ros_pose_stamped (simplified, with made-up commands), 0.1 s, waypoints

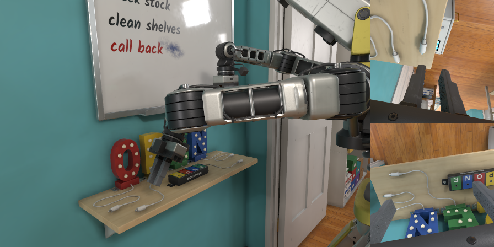R 463 -53 263, 0 0 -100, 0 100 0, 110. L 488 316 87, 7 54 -84, -99 14 1, 21. Camera -43 813 381, 62 -76 -17, -78 -63 -4
right_pose: {position: {x: 0.4626, y: -0.0532, z: 0.2631}, orientation: {x: 0.000, y: 1.000, z: 0.000, w: 0.000}}
right_gripper: {position: 0.1100}
left_pose: {position: {x: 0.4883, y: 0.3160, z: 0.0873}, orientation: {x: -0.626, y: 0.726, z: 0.190, w: 0.214}}
left_gripper: {position: 0.0205}

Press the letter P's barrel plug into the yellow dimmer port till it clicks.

right_pose: {position: {x: 0.4625, y: -0.0531, z: 0.2630}, orientation: {x: 0.000, y: 1.000, z: 0.000, w: 0.000}}
left_pose: {position: {x: 0.5085, y: 0.3150, z: 0.0531}, orientation: {x: -0.613, y: 0.713, z: 0.222, w: 0.258}}
